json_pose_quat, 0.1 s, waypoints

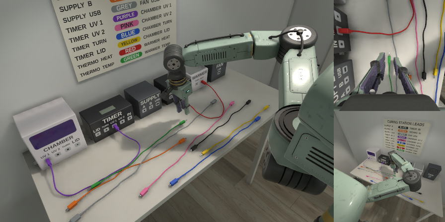R 674 -97 77, 0 -21 -98, -100 0 0, 22. Base. Camera 156 394 647, 61 -48 -63, -63 -77 -3
{"arm": {"position": [0.674, -0.097, 0.077], "rotation": [0.075, 0.704, -0.702, 0.076], "gripper": 0.022}, "base": [0.000, 0.000, 0.000]}

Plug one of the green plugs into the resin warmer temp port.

{"arm": {"position": [0.674, -0.096, 0.077], "rotation": [0.073, 0.708, -0.698, 0.075]}}
